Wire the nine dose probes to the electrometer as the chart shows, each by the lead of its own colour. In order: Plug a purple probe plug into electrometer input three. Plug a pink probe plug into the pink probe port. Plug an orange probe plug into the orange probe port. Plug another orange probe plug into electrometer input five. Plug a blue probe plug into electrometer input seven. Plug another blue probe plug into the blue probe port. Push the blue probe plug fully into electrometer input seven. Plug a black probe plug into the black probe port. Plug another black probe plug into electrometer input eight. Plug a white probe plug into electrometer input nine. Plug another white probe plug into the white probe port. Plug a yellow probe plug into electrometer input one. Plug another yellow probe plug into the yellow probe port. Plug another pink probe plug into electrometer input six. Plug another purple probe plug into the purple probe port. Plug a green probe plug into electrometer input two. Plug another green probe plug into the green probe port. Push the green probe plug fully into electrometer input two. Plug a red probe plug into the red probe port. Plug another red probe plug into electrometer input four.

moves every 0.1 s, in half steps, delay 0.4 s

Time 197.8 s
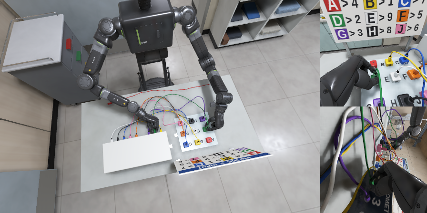C569 R480739300516555418598500520003t515533624i516558625m507545563r490543556l478542551e383680362 L567733304449584480463500593003t516466624i516443626m507455563r490457556l478459551e571707413

Rt501514495i502489496
Rt501515495i502487496
Rt501516495i502485495
Rt502517494i503483494 L499506504
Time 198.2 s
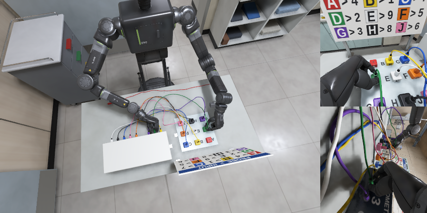C569 R480738298516555418598500520003t515534624i516557625m507545563r490543556l478542551e384679361 L567735304449584479463500593002t515466624i517443626m507455562r490457556l478459551e570707413

R499498496t503525490i504475489 L499508504t503474489i504526488m500500501
R500498492t505536481i507464479m500500501 L499512504t505462480i507537478
R501498488t505538479i506463477 L499518504t505461479i507539477
R502496482t506538479i506463477m499500500 L499526506
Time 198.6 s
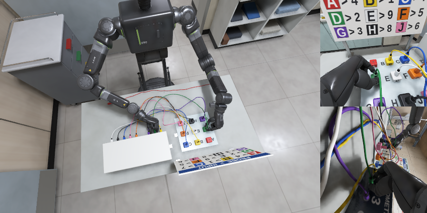C569 R480738297517555418598500520002t515535624i516558625m507545563r490543556l478542551e384679360 L567735304449584479463501593002t516466624i517443626m507455562r490457556l478459551e570707414

R501494476 L499530506i509539476
R501496478m500500499 L499530504m500500499
R501496476 L501532506
R500496471 L501536506
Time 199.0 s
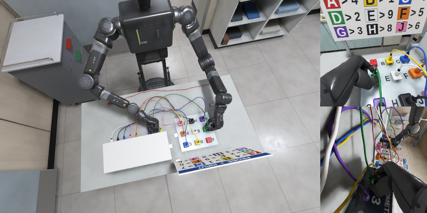C569 R480738296517555418598500520000t514536623i517557625m507545564r490543556l478542551e384678360 L567736304449584479463501593000t516464624i516443626m507455563r490457556l478459551e570707414

R500496469t505536480i508461476 L501540506t504464480i509541475
hold
hold
hold
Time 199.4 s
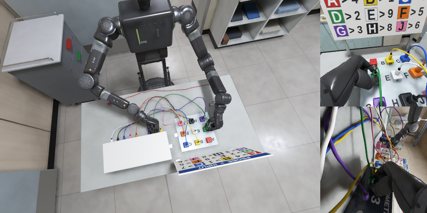C569 R480738296517555418598500520000t516537623i517558625m507545563r490543556l478542551e386678359 L567737304449583477463502593000t517463623i516442626m507455563r490457556l478459551e569708414

R501502488t502523490i504475488 L498514502t501478491i504528488
R499504506t500504499i500495499 L496494501t500496499i501505499
R495504522t500499500i500501500 L496492501t500501500i499499500
R493502535i500502500 L496492501t501501500i499499500
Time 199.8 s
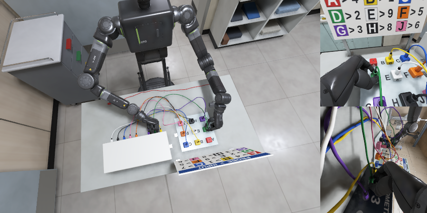C569 R480738296517555419598500521000t516537623i517558625m507545563r490543556l478542551e386677359 L567738305449583477463503593000t518462623i516441626m507455562r490457556l478459551e569708414

R490502545t502500499i501502499 Lt500501499i499498499
R489500545t501499500i500502500 Lt501501499i500497499
R492498527t501498500i500503500 Lt500506500i499492499m500501503r500502502l500501502
Ri499503500m500500502r500499502l500499501 Lt499507501m500501504r500502504l501503503
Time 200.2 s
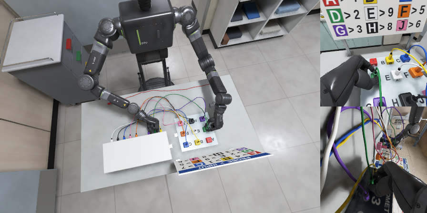C569 R480738297516555418598501520004t514534624i516559626m507545563r490543556l478542551e384679360 L567737304449584480463500593003t517466624i516440627m507455562r490457556l478459551e570708414

Rt500498500i499502500m500499505l501498503 Lt498505501i499496499m500501508r500502507l501502505
Rt499501501i499497500m499498511r500498510l501497508 Li499500500
R499498504t499503501i500496500 Li500502500m500500504r500500503l500500502
Ri500495500 Lm500500502r500500502l500500502
